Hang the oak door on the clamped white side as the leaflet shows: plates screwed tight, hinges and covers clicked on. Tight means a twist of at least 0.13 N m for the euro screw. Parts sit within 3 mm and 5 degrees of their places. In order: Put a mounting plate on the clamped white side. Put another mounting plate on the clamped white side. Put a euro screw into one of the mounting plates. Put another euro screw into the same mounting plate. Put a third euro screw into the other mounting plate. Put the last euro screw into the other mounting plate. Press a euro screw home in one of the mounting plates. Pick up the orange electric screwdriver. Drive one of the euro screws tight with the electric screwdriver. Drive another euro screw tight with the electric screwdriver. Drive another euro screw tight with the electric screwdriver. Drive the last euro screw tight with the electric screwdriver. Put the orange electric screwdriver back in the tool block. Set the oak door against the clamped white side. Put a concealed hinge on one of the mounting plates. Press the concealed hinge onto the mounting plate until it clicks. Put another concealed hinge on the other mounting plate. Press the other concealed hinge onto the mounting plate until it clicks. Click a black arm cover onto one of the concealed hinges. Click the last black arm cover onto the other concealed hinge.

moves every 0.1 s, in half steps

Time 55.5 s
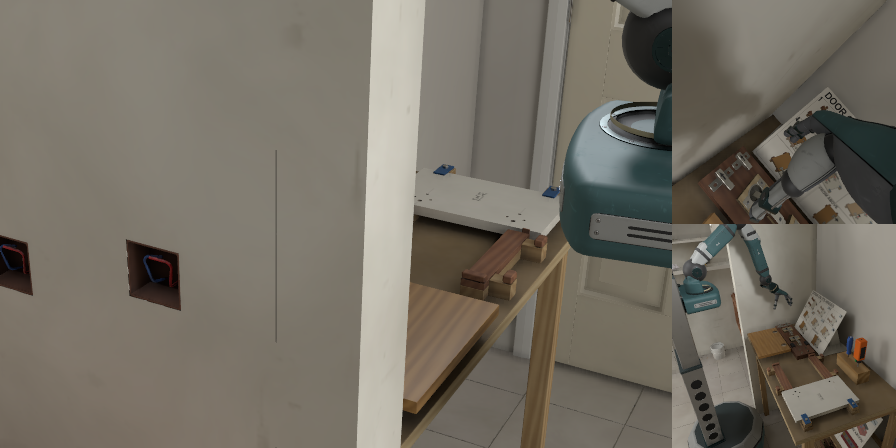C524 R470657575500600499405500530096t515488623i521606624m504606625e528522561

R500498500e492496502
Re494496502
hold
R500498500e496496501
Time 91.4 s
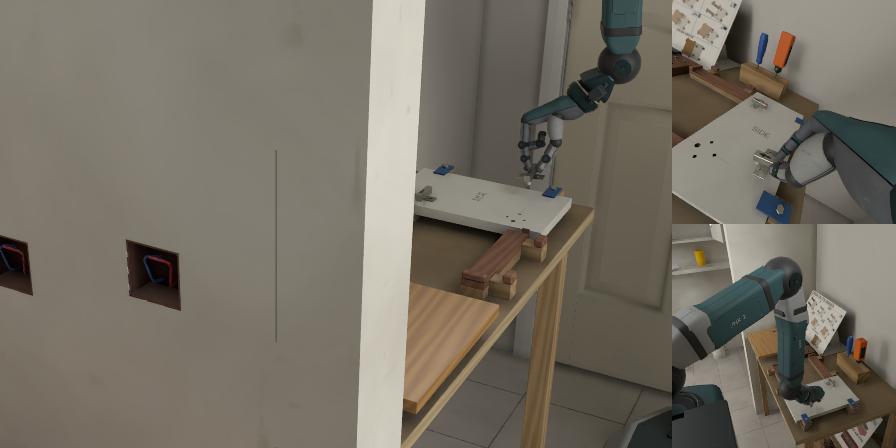C524 R594683726484594471412500547001t516535624i516556626m507545562e631547731

hold
hold
R484508459492500509500
R470516419483500518500
R464522402478500522500
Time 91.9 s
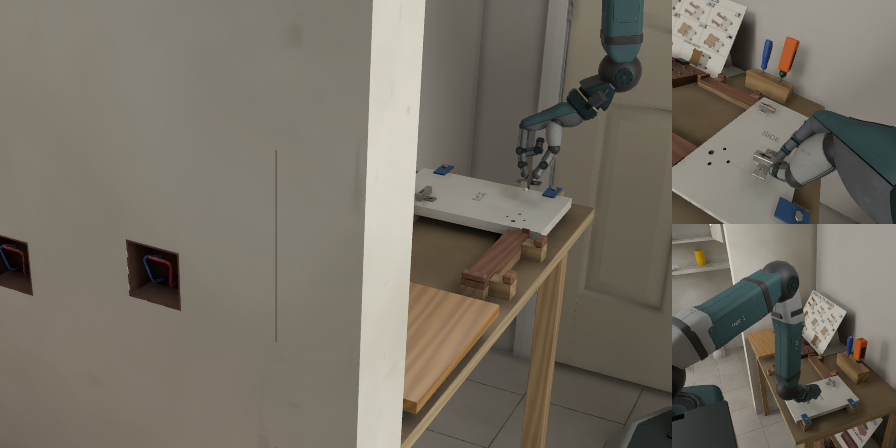C524 R591685718478591465412497547001t516535624i516556626m507545562e630551726

R465522406477500520500
R476520432483500514500
R487518460490500508500
R496516482495500504500
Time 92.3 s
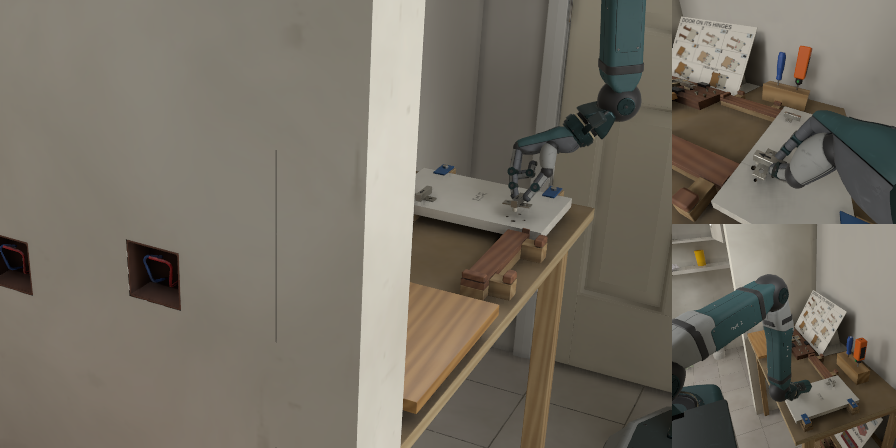C524 R585689703470584454412494547001t516535624i516556626m507545562e629560716

R498514494
R501510497
hold
R500500500
